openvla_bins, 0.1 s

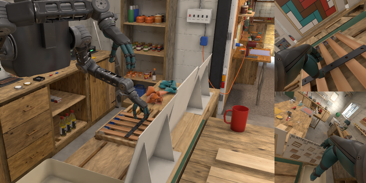R -60 -113 1074, -2 93 35, 76 24 -61, 96, tips 15 -12 123, 21 106 124, 4 106 125, -13 107 122. L 18 164 1722, 0 96 28, -91 -12 39, 40, tips 15 -19 124, 23 -74 126, 6 -74 125, -10 -41 66. Base. Camera 866, 2 -93 -35

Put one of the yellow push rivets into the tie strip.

128 128 128 128 128 128 255 128 128 128 128 128 128 128 128 128 128 128 128 128 124 126 128 128 128 106 128 128 128 128 128 128 128 128 128 128 128 128 128 128 128
